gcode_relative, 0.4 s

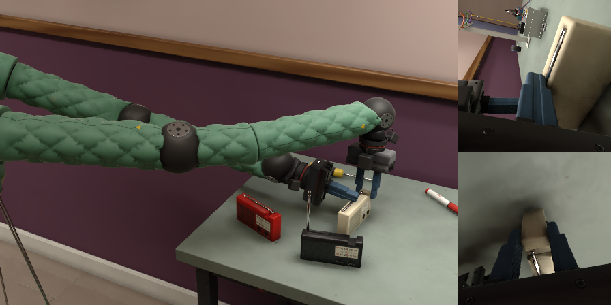R 1080 -412 66, -8 -7 -99, 63 -78 0, 30. L 1026 -446 82, 70 -69 -17, -12 12 -99, 0. Camera 377 -1641 886, 24 86 -45, 96 -27 -2

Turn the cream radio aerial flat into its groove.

T1 G91 G1 X-0.9 Y-1.1 Z-0.8 A0.0 B0.1 C1.0 S59.8
T2 G91 G1 X-2.3 Y3.2 Z14.9 A0.1 B0.0 C-0.4 S0.0
